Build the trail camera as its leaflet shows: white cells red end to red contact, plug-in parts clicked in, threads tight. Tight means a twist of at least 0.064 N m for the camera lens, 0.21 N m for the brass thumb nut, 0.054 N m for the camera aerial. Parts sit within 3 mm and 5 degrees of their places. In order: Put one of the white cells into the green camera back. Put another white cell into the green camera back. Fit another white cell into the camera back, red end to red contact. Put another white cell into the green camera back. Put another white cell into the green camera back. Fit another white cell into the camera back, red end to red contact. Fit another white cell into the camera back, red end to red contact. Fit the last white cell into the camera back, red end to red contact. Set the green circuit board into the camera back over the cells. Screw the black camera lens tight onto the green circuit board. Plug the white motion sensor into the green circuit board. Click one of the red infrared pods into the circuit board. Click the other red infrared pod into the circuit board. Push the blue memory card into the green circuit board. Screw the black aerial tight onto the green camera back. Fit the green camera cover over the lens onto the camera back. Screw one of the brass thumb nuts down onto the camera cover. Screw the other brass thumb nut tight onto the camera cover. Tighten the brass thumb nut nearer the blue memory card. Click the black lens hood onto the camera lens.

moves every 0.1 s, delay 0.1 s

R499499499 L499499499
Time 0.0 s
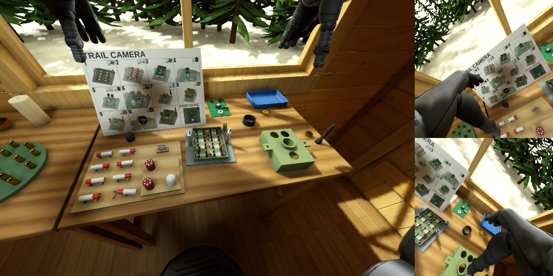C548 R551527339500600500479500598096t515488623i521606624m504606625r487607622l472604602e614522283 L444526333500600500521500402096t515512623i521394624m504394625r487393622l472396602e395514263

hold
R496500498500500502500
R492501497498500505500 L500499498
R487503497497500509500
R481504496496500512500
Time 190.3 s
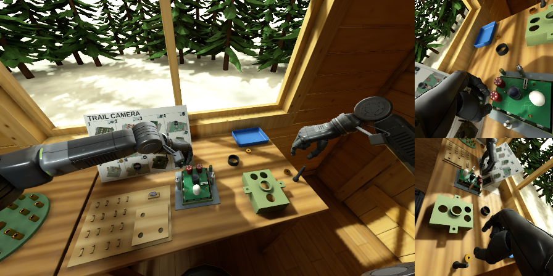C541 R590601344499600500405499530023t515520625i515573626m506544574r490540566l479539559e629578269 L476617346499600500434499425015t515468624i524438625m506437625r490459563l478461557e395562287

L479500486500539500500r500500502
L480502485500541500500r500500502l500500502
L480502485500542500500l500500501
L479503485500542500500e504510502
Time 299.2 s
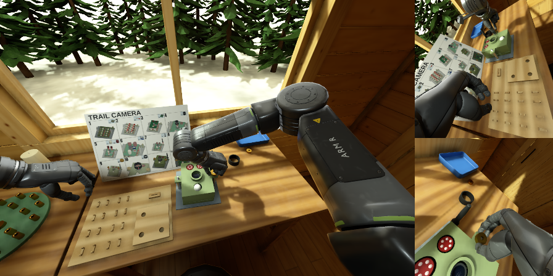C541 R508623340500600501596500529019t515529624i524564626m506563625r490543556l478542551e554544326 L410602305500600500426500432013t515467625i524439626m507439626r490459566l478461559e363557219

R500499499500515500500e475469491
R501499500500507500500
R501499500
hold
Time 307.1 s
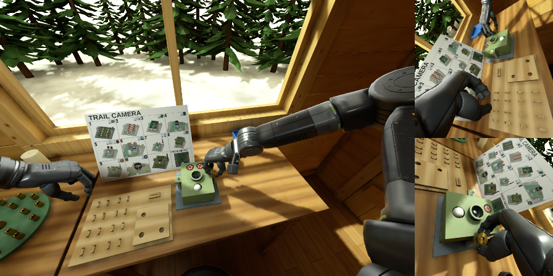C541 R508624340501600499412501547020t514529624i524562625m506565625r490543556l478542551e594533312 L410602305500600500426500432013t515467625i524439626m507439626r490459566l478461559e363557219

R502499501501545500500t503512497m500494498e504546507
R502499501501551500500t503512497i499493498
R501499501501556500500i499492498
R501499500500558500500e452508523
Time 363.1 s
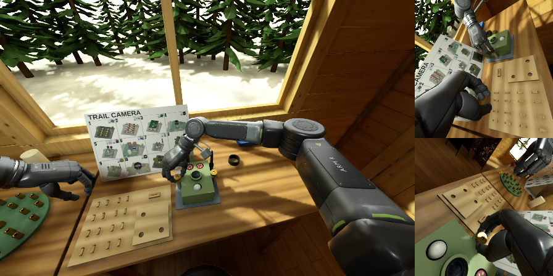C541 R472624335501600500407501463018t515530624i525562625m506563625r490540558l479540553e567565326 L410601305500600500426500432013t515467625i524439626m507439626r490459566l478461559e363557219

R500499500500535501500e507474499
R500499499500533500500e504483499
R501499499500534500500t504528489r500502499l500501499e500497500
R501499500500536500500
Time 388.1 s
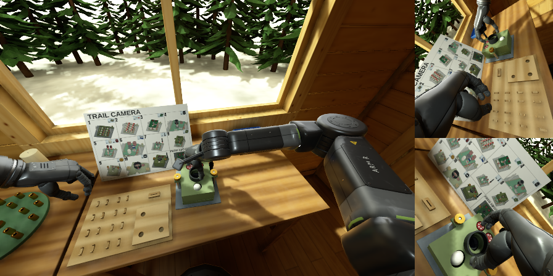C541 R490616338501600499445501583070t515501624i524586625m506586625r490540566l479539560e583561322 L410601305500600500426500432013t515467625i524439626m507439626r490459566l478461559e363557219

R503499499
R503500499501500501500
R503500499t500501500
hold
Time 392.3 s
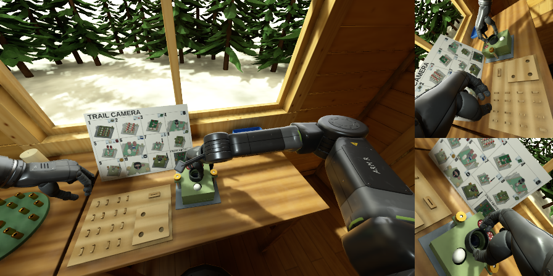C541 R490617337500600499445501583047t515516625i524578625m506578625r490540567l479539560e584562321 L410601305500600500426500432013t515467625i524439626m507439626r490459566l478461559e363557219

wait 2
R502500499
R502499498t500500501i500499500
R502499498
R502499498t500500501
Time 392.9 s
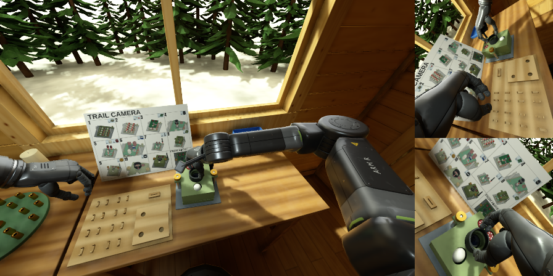C541 R491617337500600499445501583047t515516624i524578625m506579625r490540567l479539560e584562321 L410601305500600500426500432013t515467625i524439626m507439626r490459566l478461559e363557219

R502500498
R502502498i500498500m500498500
R502505498
R502506498
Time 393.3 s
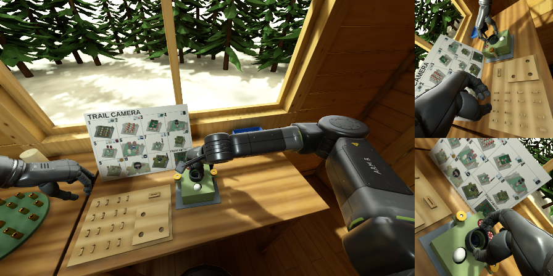C541 R491617337500600499445501584048t515516625i524579626m506579626r490540567l479539560e584562321 L410601305500600500426500432013t515467625i524439626m507439626r490459566l478461559e363557219

R502507498m500497499
R502509498t500501499i500497499
R502511498m500496499
R502512498m500498500
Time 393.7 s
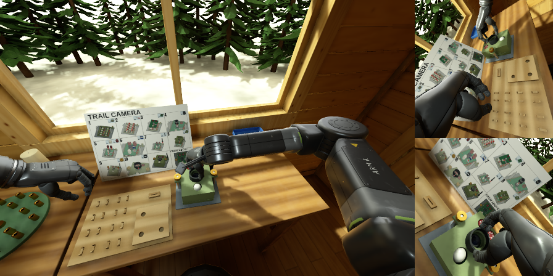C541 R491618337500600500445500584049t515514624i524578625m506579625r490540567l479539560e584563321 L410601305500600500426500432013t515467625i524439626m507439626r490459566l478461559e363557219

R503513498t501509499i499496500m500497500r500500498l500500499
R503512498r500500497l500500498
R503508499t501511499i499494500m500494499r500500497l501500497
R503509499t501511499i499493500m500493499r500500497
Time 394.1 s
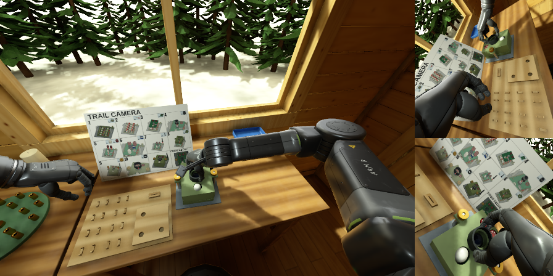C541 R491621337500600499445500583051t515514624i524580625m506580625r490540564l478539558e584565321 L410601305500600500426500432013t515467625i524439626m507439626r490459566l478461559e363557219

R503510499t501512499l501501498
Rt501514499i499492499m500492499r500501498l500501498
hold
Rt501516498i499491499m500491499r500501498l500501498
hold
R503505499t501518498i499490499m500490499r499501498
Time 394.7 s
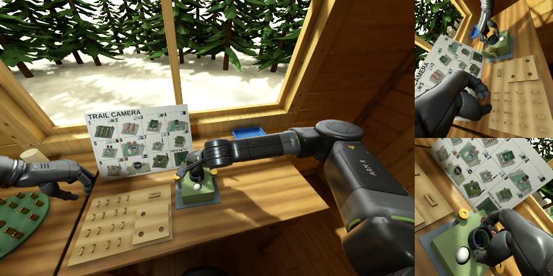C541 R491622337499600500445500583050t515515624i524579625m507580624r490541561l479540555e584565321 L410601305500600500426500432013t515467625i524439626m507439626r490459566l478461559e363557219

R503502499t501519497l500500499
R503500499t501520497i499489499m499489498r500501498l500500498
Rt501521497i499488499m499488498
Rt501522496i498487498m499487497r500501498l500501498
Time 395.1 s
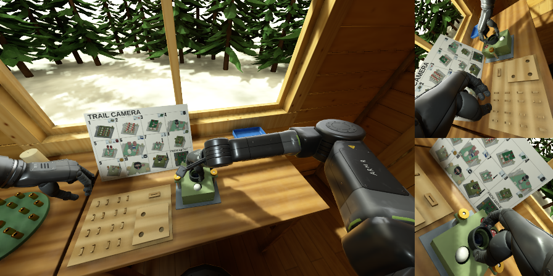C541 R491621337500600499445501583050t515516624i524580625m506581625r490542558l478541553e584565321 L410601305500600500426500432013t515467625i524439626m507439626r490459566l478461559e363557219

Rt501521496
Rt501519497i498488499m500488498
R501499499500500500500r500500499
hold
hold
hold
R501499499
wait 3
R502500499t501514498i499492499m500492499
R503501499t500504500i500498500m500498500
Rt500499500i500501500m500501500
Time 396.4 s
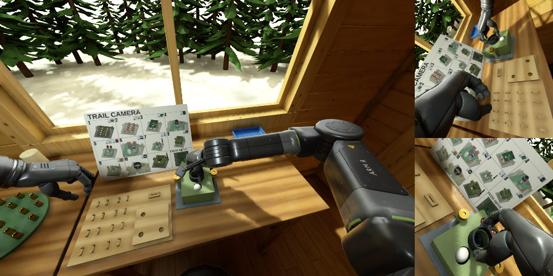C541 R490621337500600499445501583050t515515624i524579626m506580625r490543556l478542551e584565321 L410601305500600500426500432013t515467625i524439626m507439626r490459566l478461559e363557219

Rt500499500i500501500m500501500
R502495499t500498500i500501500m500501500
R503488500t500497500i500502500m500502500
R506476501500497500500t500493500i499505500m500505500r500499502l500499501
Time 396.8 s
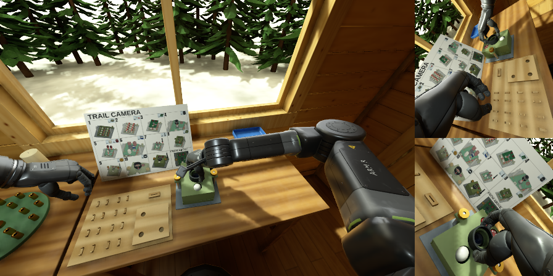C541 R491621337500600499445501583054t515514624i524583626m506583625r490543556l478542551e584565321 L410601305500600500426500432013t515467625i524439626m507439626r490459566l478461559e363557219

R512467502500492500500t500489500i499511500m500511500l501498503
R527465505500485500500t500487500i500513500m500512500r500498506l501497504
R542468509500480500500i500508500m500507500r500499504l501499505
R553474511500477500500
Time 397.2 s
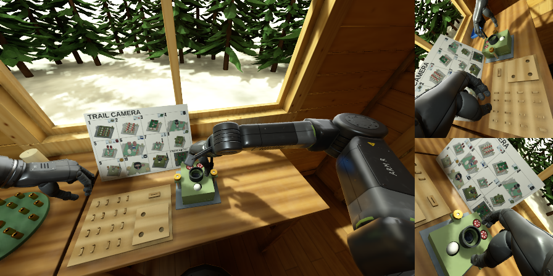C541 R497609338501600499435501576076t515502625i523594626m506594626r490541559l479539554e592558318 L410601305500600500426500432013t515467625i524439626m507439626r490459566l478461559e363557219

R556481512500476500500i500499500r500500502l500500502
R553486512500478500500l500500502e539497466
R545489509500482500500r500500502e527498473
R534492507500487500500r500500502l500500502e519501480
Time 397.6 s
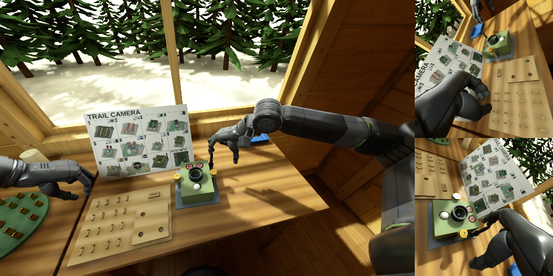C541 R519600343501600499414501551083t515497624i524596626m506596626r490541563l479539558e612556303 L410601305499600500426500432013t515467625i524439626m507439626r490459566l478461559e363557219

R525494505500492500500e511500487
R514497503500496500500r500500502
Rr500499501
hold
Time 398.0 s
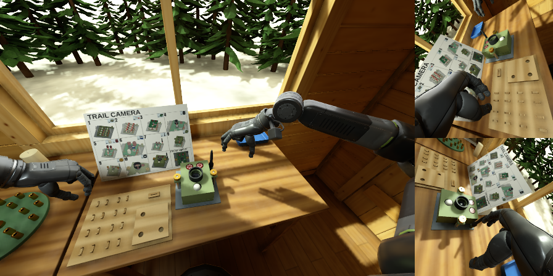C541 R530598345500600500408500539083t515497624i524596626m506596626r490541565l478539560e618556296 L410601305499600500426500432013t515467625i524439626m507439626r490459566l478461559e363557219

hold
hold
hold
R500500500
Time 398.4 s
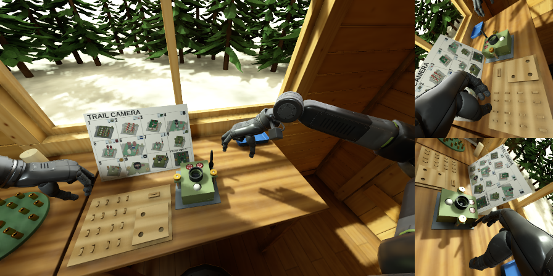C541 R530598345500600500408500539083t515497624i524596626m506596626r490540566l478539560e618556296 L410601305499600500426500432013t515467625i524439626m507439626r490459566l478461559e363557219

hold
hold
hold
hold
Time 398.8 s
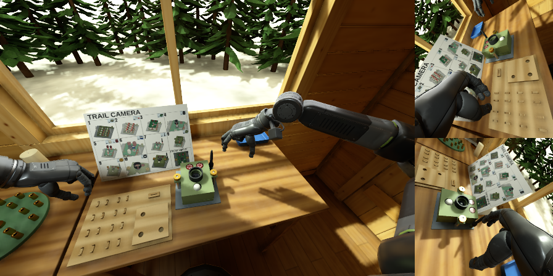C541 R530598345500600500408501539083t515497624i524596626m506596626r490540566l478539560e618556296 L410601305499600500426500432013t515467625i524439626m507439626r490459566l478461559e363557219

hold
hold
hold
hold
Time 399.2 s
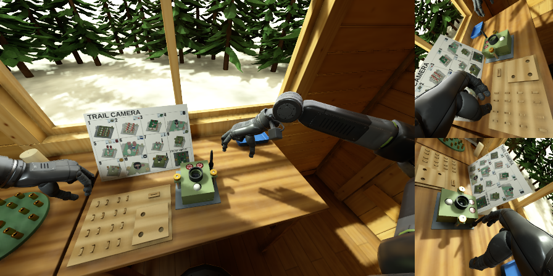C541 R530598345500600500408501539083t515497624i524596626m506596626r490540566l478539560e618556296 L410601305499600500426500432013t515467625i524439626m507439626r490459566l478461559e363557219

done
